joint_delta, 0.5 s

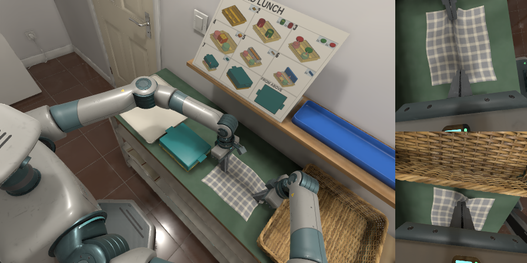R joints 114 62 -121 90 -66 76 -69, 605 -444 26, 0 24 -97, -100 1 0, 2. L joints 95 -12 -93 63 100 -74 -16, 606 -262 26, 0 -25 -97, -100 1 0, 2. Torso joints 539. Base. Camera 170 -380 825, 49 34 -80, 68 -72 11

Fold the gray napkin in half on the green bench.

R572463525467543588518498 L570517549484548431485502 T503 B500500500
